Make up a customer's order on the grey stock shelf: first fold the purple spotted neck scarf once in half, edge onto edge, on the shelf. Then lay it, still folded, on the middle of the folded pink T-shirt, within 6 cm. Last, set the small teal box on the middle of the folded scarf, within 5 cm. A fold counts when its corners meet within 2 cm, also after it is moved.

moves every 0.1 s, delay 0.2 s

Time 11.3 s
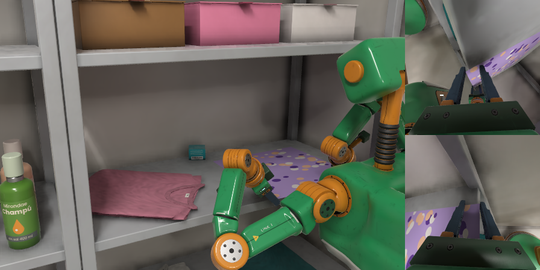C517 R619617527556557560543542420035e622552509 L545617488545566559457458580033e513615420

R502503499
R502503499498501500500
hold
R501502500498500500494 L502503499498500501493
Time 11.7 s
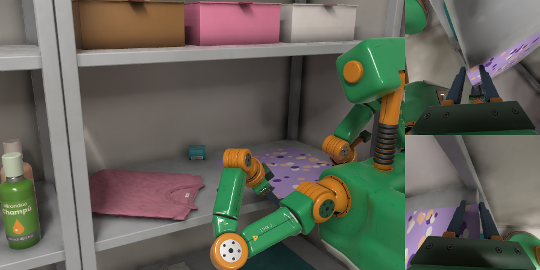C517 R619617527555558560543542420032e623551508 L546616488546567559457458580033e513615420

R501499500 L501500499
R502497499499500500496 L501496498
R501494499499500500500 L501495498499500500497
R501493500499500500493 L500494499499500500493
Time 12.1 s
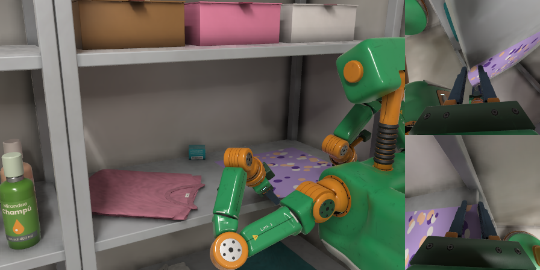C517 R619616527556558559543542420027e623551508 L546616488545567559457458580026e513614420

R501493500500500500496 L500494501
R499492503501500500493 L500494502500500499492
R499495503 L501495502
R501496500500500500484 L501496500500500500489
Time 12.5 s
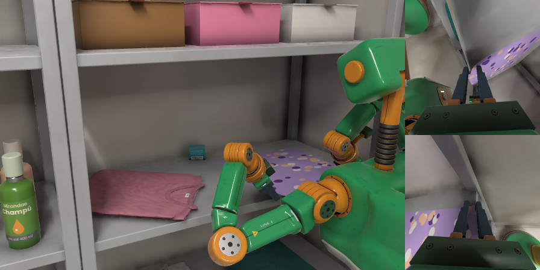C517 R619613526556559559542541419017e625550508 L546614487545568558458459581019e512611420

R503497498 L502497498
R503499497 L503498497
R502499498
R501499500 L501499500
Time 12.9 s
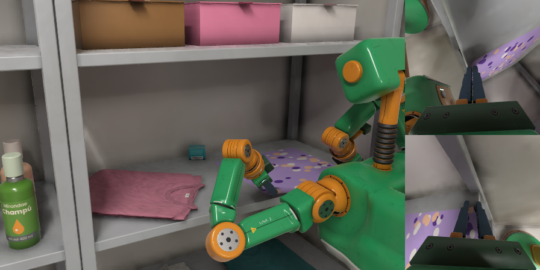C517 R619611527556559558542540419008e626550508 L545612488545568558457460581002e511609420

hold
hold
hold
Re500498496
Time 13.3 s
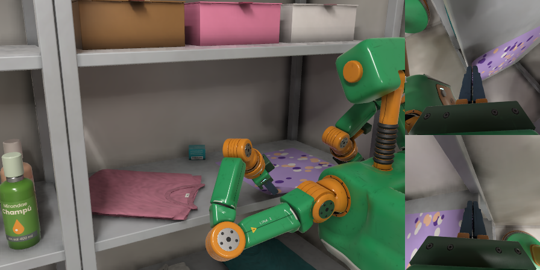C517 R619611527556558559542541419002e627550508 L546611487546568558457460581002e511608420

Re500495490
Re500493486
R501497500e502493486 L501496500
R500483503499499501500e512493492 L500483503499500500500
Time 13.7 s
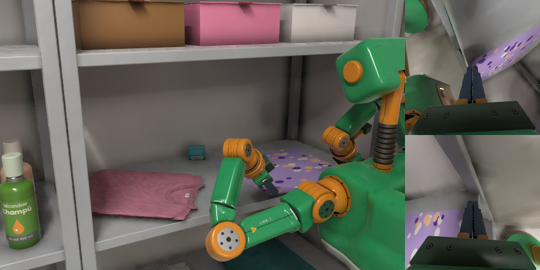C517 R619611527556558559542541419002e627549506 L546611487545568558457460581002e511609420

R498470505497499502500e519494497 L498470506498499500500
R498465507497499502500 L498464508498499500500
R498464508497498501500 L498463508498499500500
R497464508498498501500e509498496 L497463508498499499500
